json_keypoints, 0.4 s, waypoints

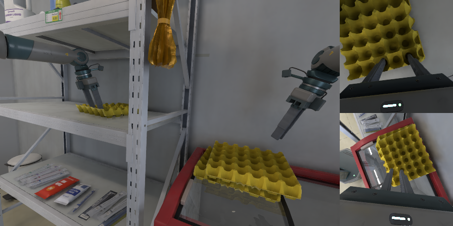R 223 -794 982, 35 14 -93, 27 -96 -4, 23. L 735 -177 996, 16 -29 -94, -87 -49 0, 83. Camera -133 -247 1112, 93 -35 -14, -35 -94 6
{"right": {"points": [181.1, -810.9, 1092.9, 217.1, -773.4, 982.5, 228.8, -815.2, 980.7]}, "left": {"points": [715.5, -141.6, 1108.8, 690.7, -202.2, 995.8, 779.9, -151.6, 995.7]}}

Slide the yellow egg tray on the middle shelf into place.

{"right": {"points": [172.5, -830.3, 1077.1, 214.3, -791.9, 969.2, 218.2, -834.9, 964.1]}, "left": {"points": [723.8, -117.5, 1107.6, 680.4, -167.3, 995.1, 781.2, -150.1, 995.1]}}
